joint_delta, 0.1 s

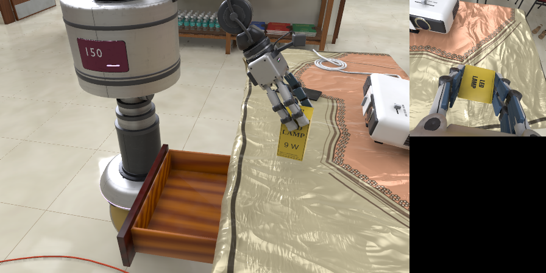R joints -59 58 106 -33 -23 -165, 285 542 865, 11 61 -79, 98 -18 0, 61. Torso joints 129. Camera 975 478 1237, -81 -18 -55, -22 98 -1

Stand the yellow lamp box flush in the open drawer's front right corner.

R513495514492490495496
